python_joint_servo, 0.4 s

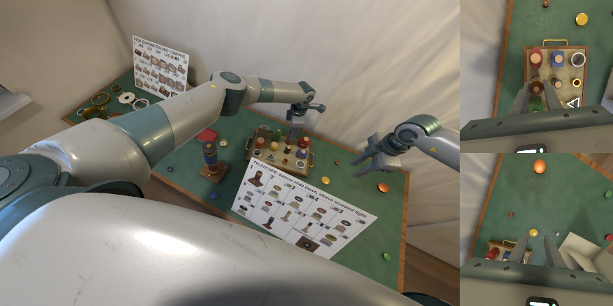R joints 65 57 -84 104 -107 78 -50, 557 -358 178, 1 0 -100, -99 -15 -1, 41. L joints 71 -6 -101 42 89 -62 -31, 705 -104 101, 3 -15 -99, -98 -17 0, 35. Torso joints 884. Base. Camera 120 19 812, 46 17 -87, 34 -94 0
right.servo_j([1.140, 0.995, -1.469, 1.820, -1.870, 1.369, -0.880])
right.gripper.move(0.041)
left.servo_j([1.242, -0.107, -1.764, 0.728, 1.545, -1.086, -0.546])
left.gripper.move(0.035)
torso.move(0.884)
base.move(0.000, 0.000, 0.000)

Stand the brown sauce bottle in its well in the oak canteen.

left.servo_j([1.223, -0.120, -1.761, 0.693, 1.540, -1.076, -0.567])
left.gripper.move(0.025)
